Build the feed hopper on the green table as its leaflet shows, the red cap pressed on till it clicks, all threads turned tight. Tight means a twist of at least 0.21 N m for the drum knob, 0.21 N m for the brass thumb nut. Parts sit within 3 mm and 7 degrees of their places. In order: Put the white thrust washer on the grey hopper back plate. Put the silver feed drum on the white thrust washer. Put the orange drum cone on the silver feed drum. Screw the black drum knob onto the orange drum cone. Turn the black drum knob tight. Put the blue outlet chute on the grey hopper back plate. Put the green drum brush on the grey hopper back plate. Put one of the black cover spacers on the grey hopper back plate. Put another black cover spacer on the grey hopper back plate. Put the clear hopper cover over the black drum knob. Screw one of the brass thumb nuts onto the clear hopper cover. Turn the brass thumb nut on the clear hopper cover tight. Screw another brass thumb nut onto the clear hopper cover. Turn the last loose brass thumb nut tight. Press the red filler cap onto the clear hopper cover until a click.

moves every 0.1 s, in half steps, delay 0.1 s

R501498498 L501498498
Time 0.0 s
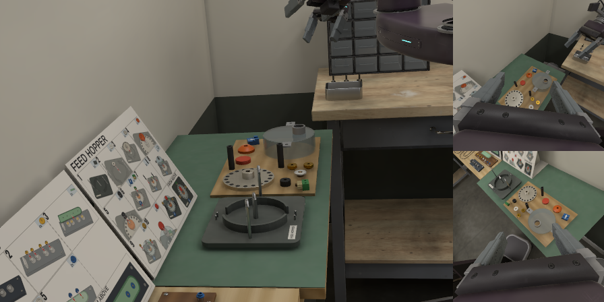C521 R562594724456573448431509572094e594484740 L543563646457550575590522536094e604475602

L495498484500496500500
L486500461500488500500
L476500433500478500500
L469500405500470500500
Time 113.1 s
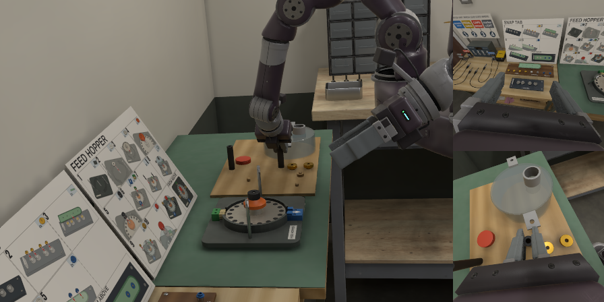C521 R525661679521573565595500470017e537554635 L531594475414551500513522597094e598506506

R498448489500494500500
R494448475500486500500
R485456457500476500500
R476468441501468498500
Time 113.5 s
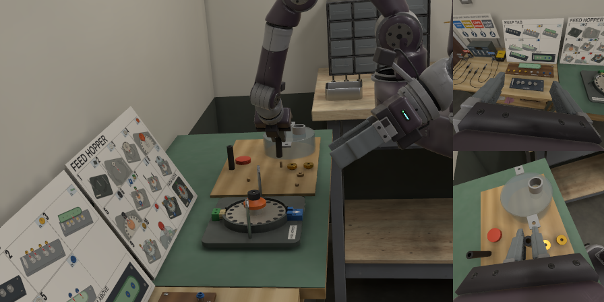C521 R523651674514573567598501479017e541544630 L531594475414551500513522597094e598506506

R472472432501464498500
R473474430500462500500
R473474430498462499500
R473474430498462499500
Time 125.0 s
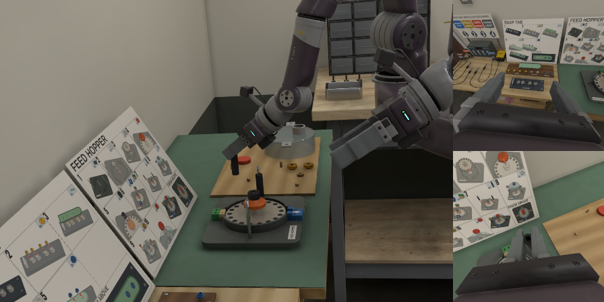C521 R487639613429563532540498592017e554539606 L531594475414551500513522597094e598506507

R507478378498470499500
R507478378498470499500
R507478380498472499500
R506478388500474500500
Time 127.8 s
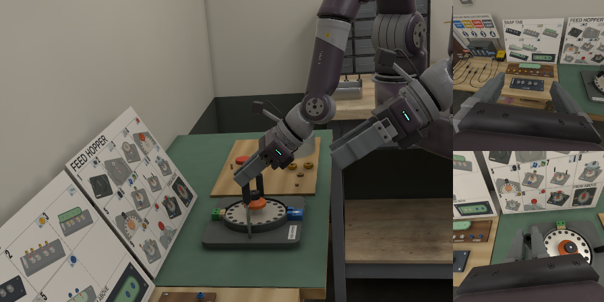C521 R492638566423564504505500600017e560541587 L531594475414551500513522597094e598506507

R501518503
R501512503
hold
R501500503
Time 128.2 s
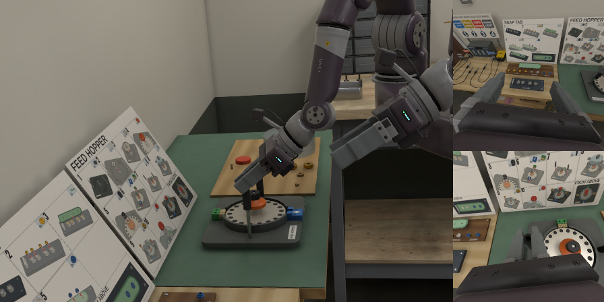C521 R492642566423564504505499600017e559543586 L531594474414551500513522597094e598506507

hold
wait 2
R501514503
R501534503
R501550503
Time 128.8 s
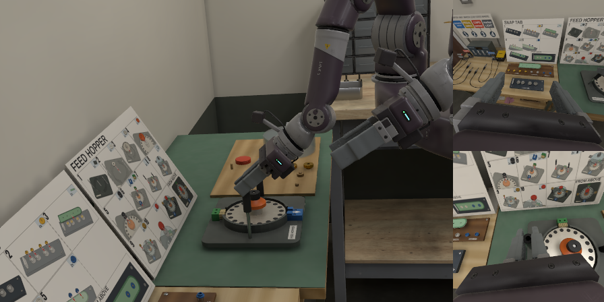C521 R492645566423564505505499600017e558546585 L531594475414551500513522597094e598506507

R501556503
R503552503
R504546501
R502534501
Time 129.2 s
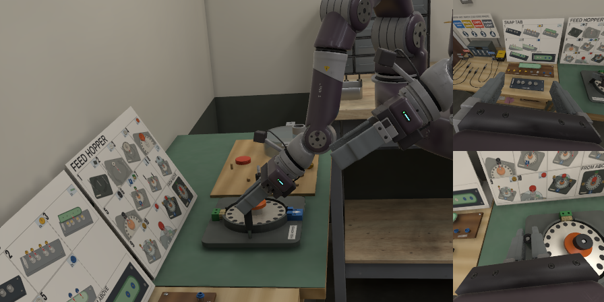C521 R492656566423564505506499600017e556555583 L531594474414551500513522597094e598506507

R501524503
R501512503
hold
hold
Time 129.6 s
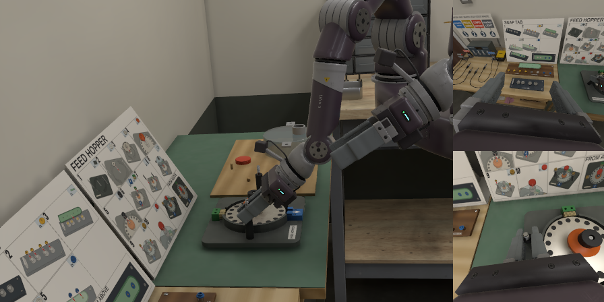C521 R492659566423564505505499600017e555558582 L531594475414551500513522597094e598506507

hold
R501500503500500500510
hold
hold
hold
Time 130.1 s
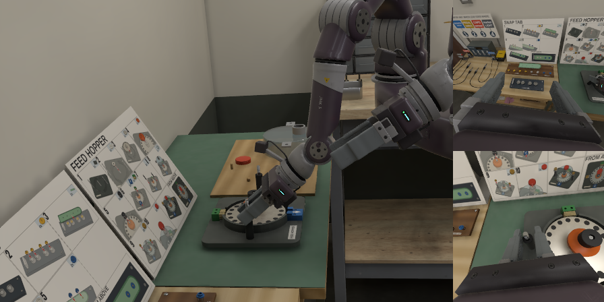C521 R492659566423564505505499600027e555558582 L531594475414551500513522597094e598506507

R502488501
R502470501
R503444505
R503422509500502500500
R507420528500510500527
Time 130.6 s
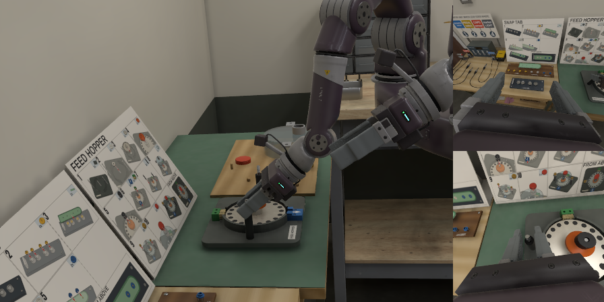C521 R492652567423564504505499600027e558549585 L531594474414551500513522597094e598506507

R515436556500520500500
R524460584501528498500
R529482603499534497500
R533496615499540497500
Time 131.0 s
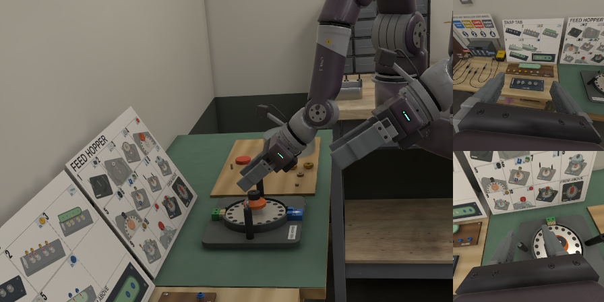C521 R496640579425565515519500598054e561539591 L531594475414551500513522597094e598506507

R534502617501542498500
R536504618501542496500
R537504616499542496500
R537504616499542497500
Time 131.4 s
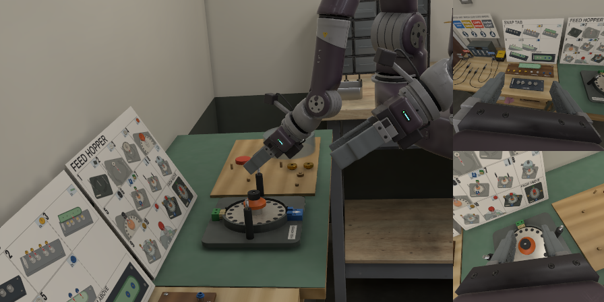C521 R503641602434566534546500589054e561537597 L531594475414551500513522597094e598506507

R539504617501540498500
R539502617501540498500
R539502617499542497500
R539502617499542497500
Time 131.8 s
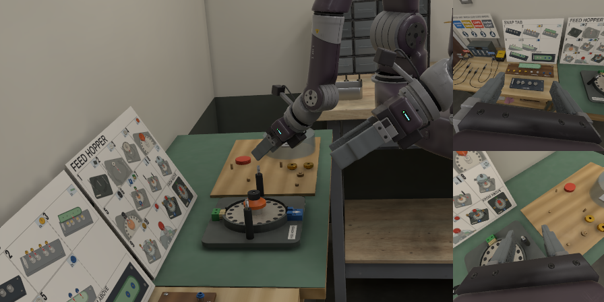C521 R510641625446568550568500573054e559535605 L531594475414551500513522597094e598506507

R539502615500542500500e479496544
R542504613500542500500
R540504613499540497500
R541502611499540497500
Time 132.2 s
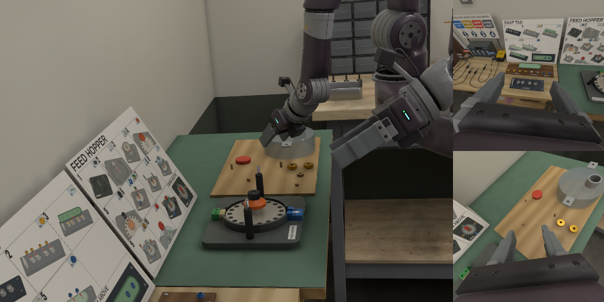C521 R518642648463569562586500551054e556535616 L531594475414551500513522597094e598506506

R543500611498540499500
R543502611500542500500
R541502611500542500500
R541502609499540497500
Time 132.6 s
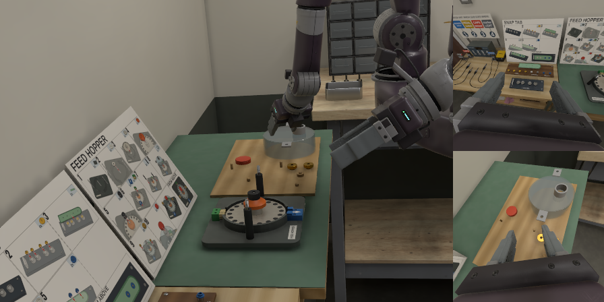C521 R527643670483571568597500524054e555535629 L531594475414550500513522597094e598506506

R542500607498540499500
R542500607500540500500
R542500607500540500500
R540502602498540499500
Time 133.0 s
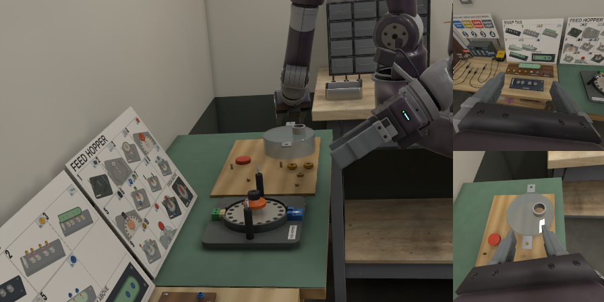C521 R535643692502572569600500497054e554537643 L531594475414551500513522597094e598506506

R536500594498536499500
R530504573500528500500
R522512548502520501500
R511512525502510501500
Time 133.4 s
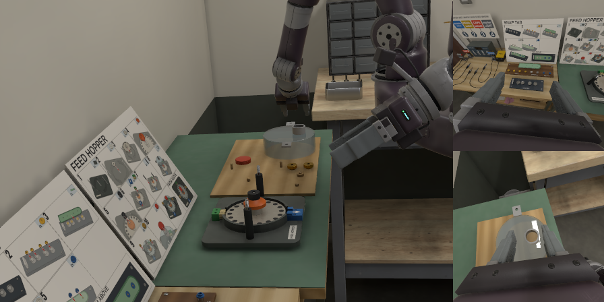C521 R541645709517574565597500474054e553540654 L531594475414551500513522597094e598506506

R505508510
hold
hold
hold
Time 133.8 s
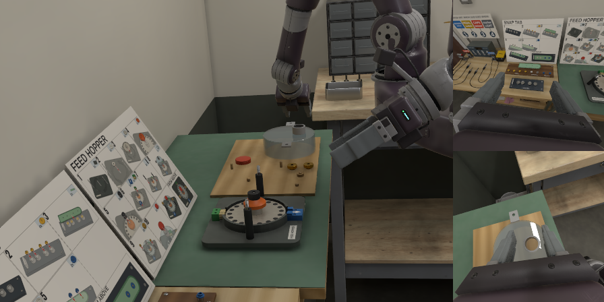C521 R542646712519573565596500472054e553541655 L531594475414551500513522597094e598506506

hold
hold
R501500498
hold
hold
R501498498
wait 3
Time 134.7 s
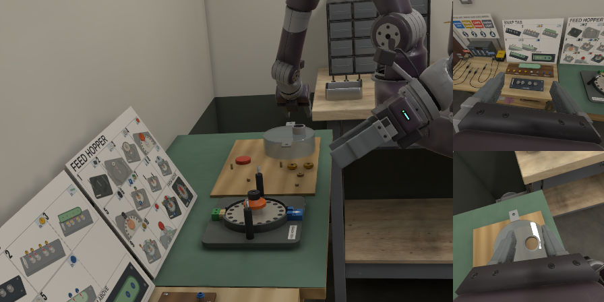C521 R542647711519573565596500472054e553541654 L531594475414551500513522597094e598506506

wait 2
R503514499500502500500
R501528496
R501540496
R499544497
R501538498
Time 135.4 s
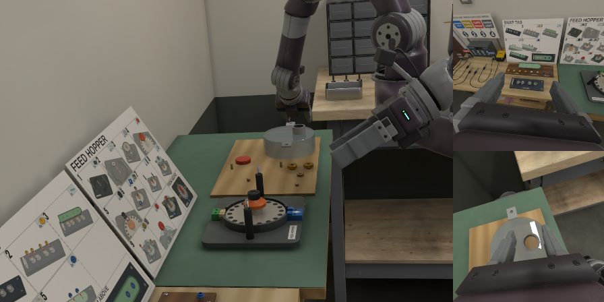C521 R542652711520573565596500471054e551545655 L531594475414551500513522597094e598506506

R501526496
R503512499
hold
hold
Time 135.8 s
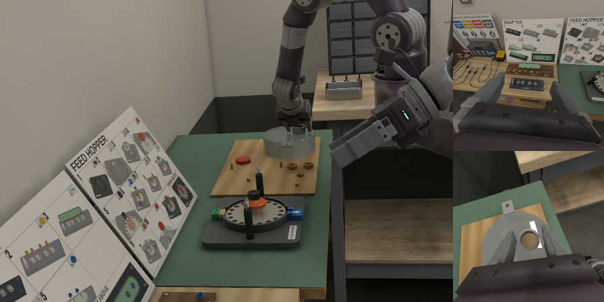C521 R542658710520573565596500471054e550551656 L531594475414551500513522597094e598506506

hold
R501498498500502500460
R501498498500502500460
R500498500500500500460
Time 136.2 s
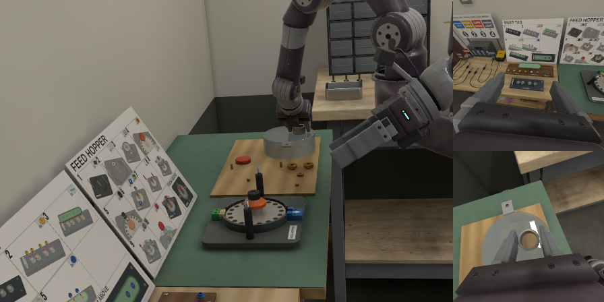C521 R542658710521573565595500470039e549551656 L531594475414551500513522597094e598506506

R502498501500500500490
R502498501500500500490
R502498501499500502490
hold
hold
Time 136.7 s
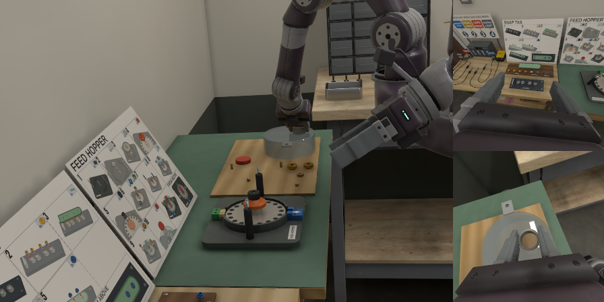C521 R542658711520573565595500470039e550551657 L531594475414551500513522597094e598506506

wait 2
R501478498
R500458494497500501500
R492446478488500504500
R486448459477500507500
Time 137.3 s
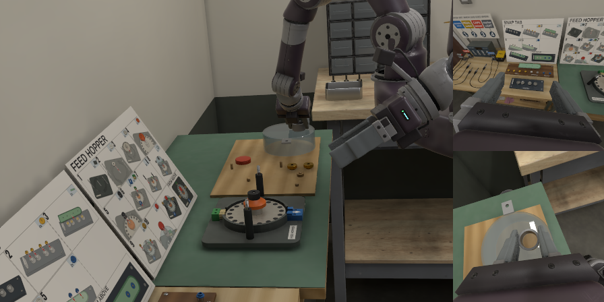C521 R542653710520575563596500471039e551544655 L531594475414551500513522597094e598506506

R480454447467500510500
R477466442463500511500
R476474439460502512500
R476476439460502512500
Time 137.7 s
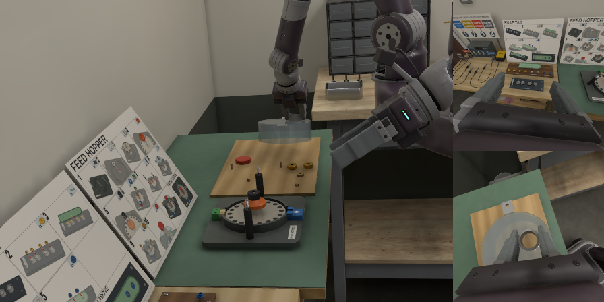C521 R537645699514588544596499471039e553530654 L531594475414551500513522597094e598506506

R476474439459500514500
R477472437459502514500
R476470435462506513500
R472472432464516513500
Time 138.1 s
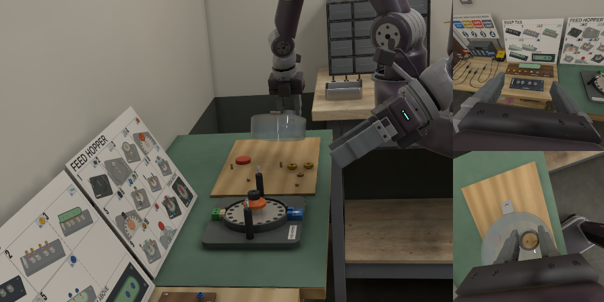C521 R532639686506598518595500470039e553519655 L531594475414551500513522597094e598506506

R471474429472542514500
R472476427482568511500
R472478432489584507500
R476482435494592504500
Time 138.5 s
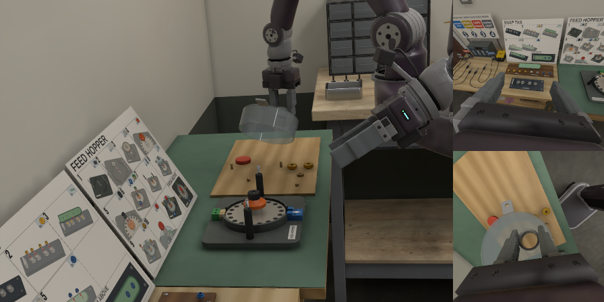C521 R526634672501600501579500438039e553515650 L531594475414551500513522597094e598506506

R476484439497594503500
R476484441497594501500
R476482441497592501500
R477482442499592502500
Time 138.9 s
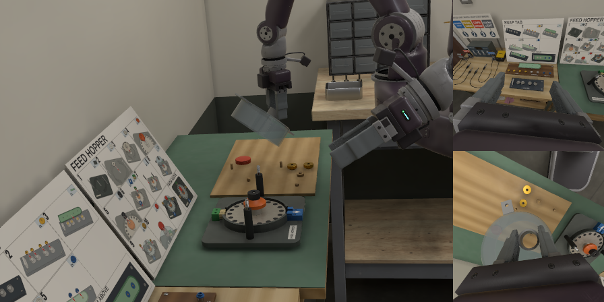C521 R521631660500600500522500403039e551513642 L531594475414551500513522597094e598506506

R478484440499592502500
R477484442497594501500
R477484442497592501500
R476484441499592502500
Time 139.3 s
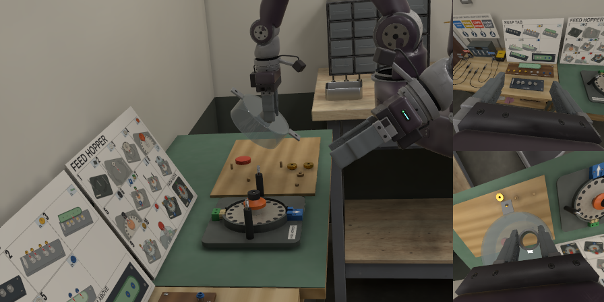C521 R516629648501600500456500410039e550511635 L531594475414551500513522597094e598506506

R476484441499592502500
R477482442499594502500
R479482444499594502500
R477484442497592501500
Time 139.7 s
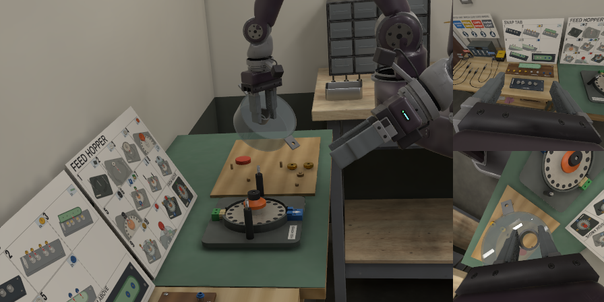C521 R511626637500600500414500450039e550511629 L531594475414551500513522597094e598506506

R476486439496590501500
R475486437492586499500
R472488432480564502500
R472492427470540507500
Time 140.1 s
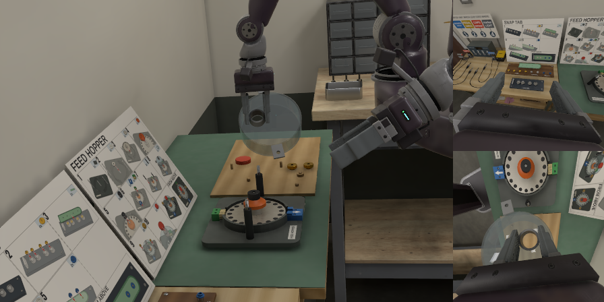C521 R505623622500600496402500520039e549511623 L531594475414551500513522597094e598506506

R475498430463520511500
R475498437460506512500
R476496439459500514500
R476496441461498514500
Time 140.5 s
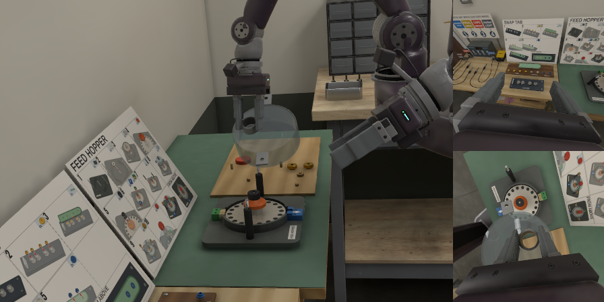C521 R500623608491595472405500532039e547513623 L531594475414551500513522597094e598506506

R476498441461498514500
R476504441459498514500
R477518444461500514500
R481532451466500512500
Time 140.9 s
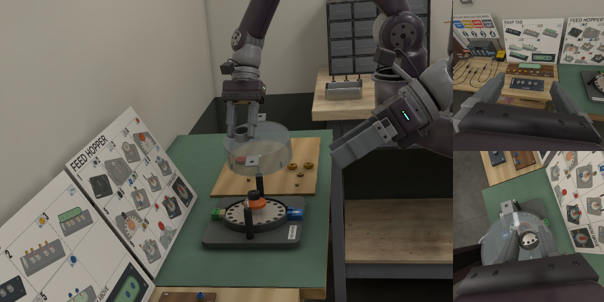C521 R494624595482583447405501532039e542520624 L531594475414551500513522597094e598506506

R487552468476500509500
R494564485
R501564498495500503500
R504556501
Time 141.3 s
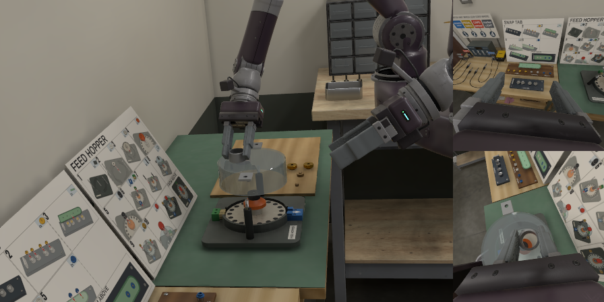C521 R491634589479574436405500532039e536530625 L531594475414551500513522597094e598506506

R503536503
R501514503
R501502503
hold
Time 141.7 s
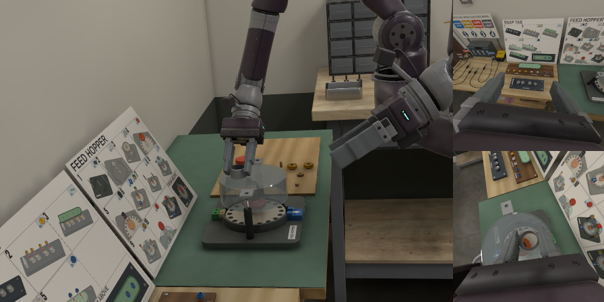C521 R491642589478573435405500532039e532536625 L531594475414551500513522597094e598506506

hold
hold
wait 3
R504504499
R504512499500502500500
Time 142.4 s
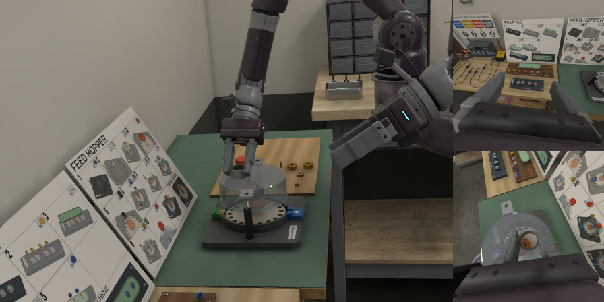C521 R491643589478573435405500532039e532537625 L531594475414551500513522597094e598506506

R502516501
R502512501
R502508501
hold
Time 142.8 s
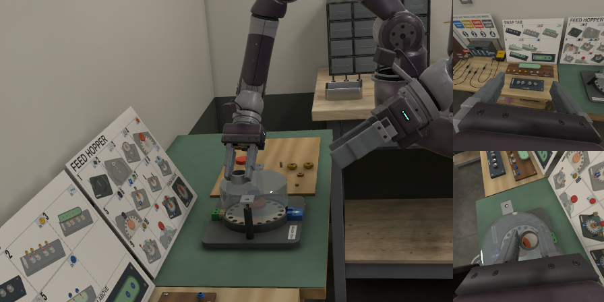C521 R491646589478573436406500533039e531539625 L531594475414551500513522597094e598506506

hold
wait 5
R504502501501500498500
R502506501
R502506501
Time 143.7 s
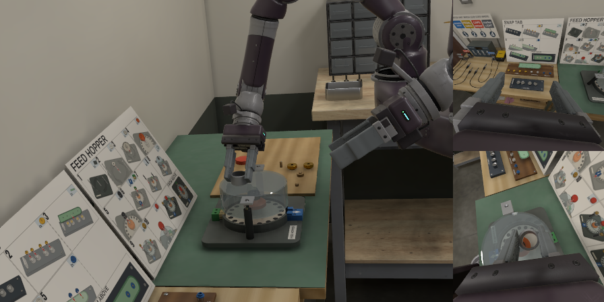C521 R492647589478574436406501533039e530540625 L531594475414551500513522597094e598506506

R502504501
R501502503
R502502501
hold
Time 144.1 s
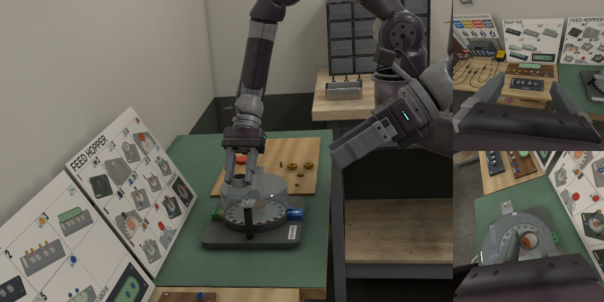C521 R491649589478574436406501533039e530541625 L531594475414551500513522597094e598506506

R504500501
hold
R502500501
R502500501
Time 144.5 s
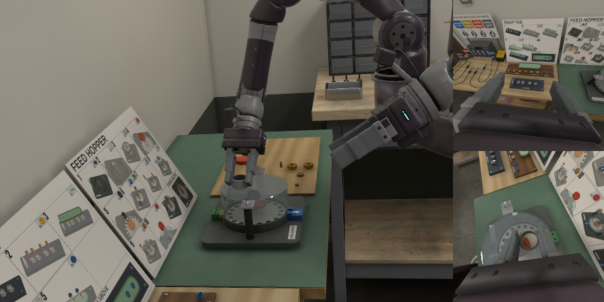C521 R492649589478574436406501533039e530542625 L531594475414551500513522597094e598506506

R502500501
R502500501
R502500501
R502502501
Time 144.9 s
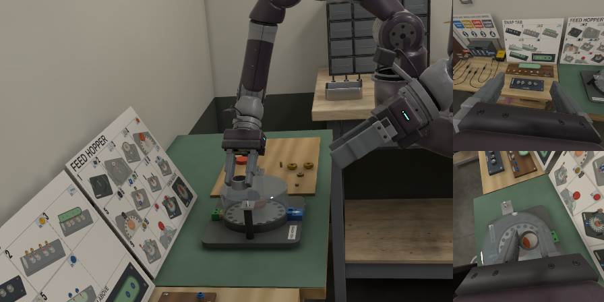C521 R492650589478574436406501533039e530542625 L531594475414551500513522597094e598506506

hold
R502500501
R502500501
hold
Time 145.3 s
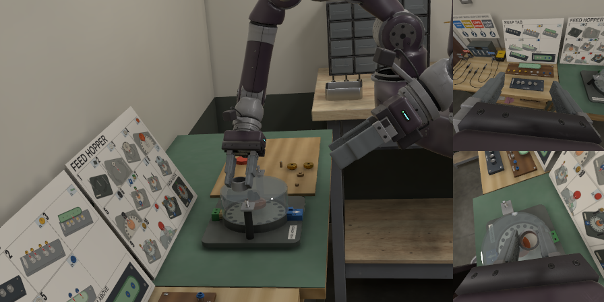C521 R491650589478574436406501533039e529543625 L531594475414551500513522597094e598506506

hold
hold
R502498501500500500510
hold
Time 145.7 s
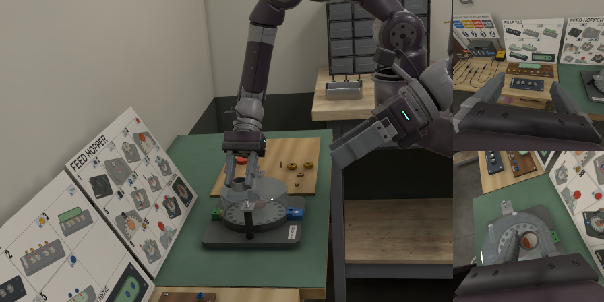C521 R492651589478573436406501533039e529543625 L531594475414551500513522597094e598506506

hold
hold
R502496501
R503480503
R504464506504500499487
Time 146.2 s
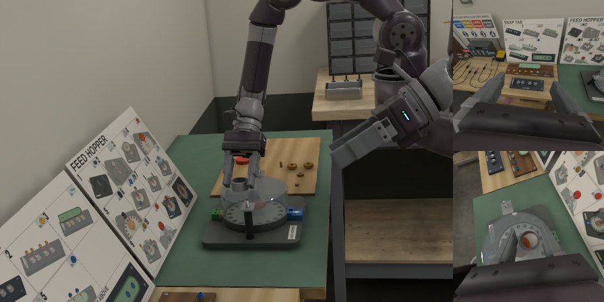C521 R492649589478574436406501533049e530542625 L531594475414551500513522597094e598506506

R514464515515500494500
R520472528526500492500
R527482539534500488500
R531490546536500487496
